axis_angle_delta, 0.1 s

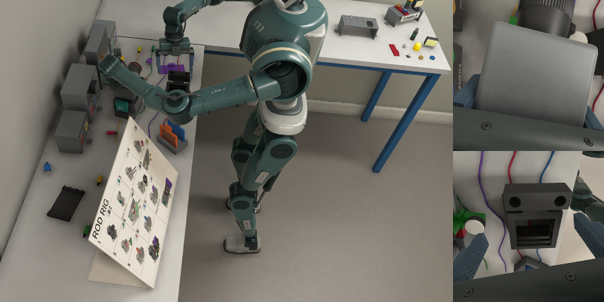R 392 -82 130, -6 20 -98, -97 -24 1, 110. L 562 25 102, -8 -45 -89, -99 17 0, 82. Base. Camera 244 1196 1226, -5 -63 -77, -99 -5 10

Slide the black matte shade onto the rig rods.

right position: -1.0 0.1 -0.3; rotation: 0.60 0.07 -0.80 12.5
left position: 0.0 0.0 -0.6; rotation: 0.51 0.50 -0.69 0.1; gripper: 6.9
base: 0.0 0.0 0.0
